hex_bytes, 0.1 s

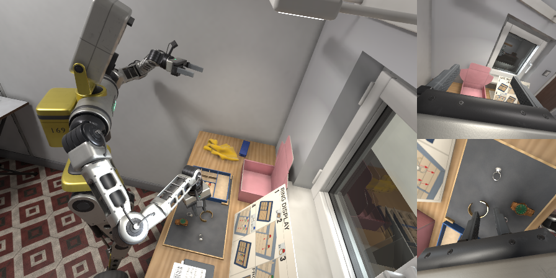R 66 825 587, 26 96 -7, -85 19 -48, 30. L -10 373 990, 94 7 -34, -33 -14 -94, 110. Base. Camera 903, 7 60 80, 99 -12 0

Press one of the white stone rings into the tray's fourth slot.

8F384783F78672096DBA0800800800800800800000800800800
